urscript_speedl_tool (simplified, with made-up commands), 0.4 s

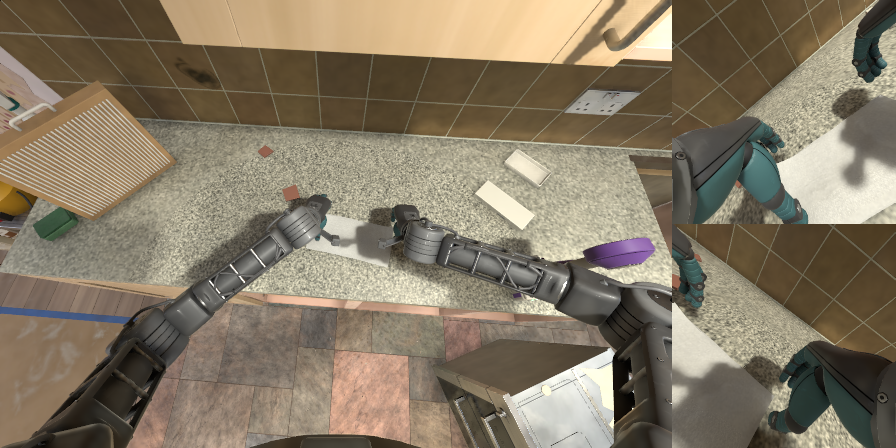R 177 727 270, 0 100 0, 7 0 100, 44, tips 15 17 124, 21 76 125, 4 76 125, -12 77 122. L -41 725 290, -1 100 -2, -25 -2 -97, 90, tips 15 6 125, 21 -100 125, 4 -100 125, -13 -100 122. Head 0 69. Camera 1697, 0 93 36, 100 0 0

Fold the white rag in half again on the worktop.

right: speedl(in_tool([-0.027, -0.088, -0.047, -0.20, 0.15, 0.00]), a=5)
right: rq_move(137)
right: set_thumb([0.000, 0.000, 0.000])
right: set_index([0.000, 0.000, 0.000])
right: set_middle([0.000, 0.000, 0.000])
right: set_ring([0.000, 0.000, 0.000])
left: speedl(in_tool([0.051, 0.012, -0.022, 0.06, 0.00, 0.72]), a=5)
left: rq_move(15)
left: set_thumb([0.000, 0.000, 0.000])
left: set_index([0.000, 0.000, 0.000])
left: set_middle([0.000, 0.000, 0.000])
left: set_ring([0.000, 0.000, 0.000])
set_head([0.00, 0.00])
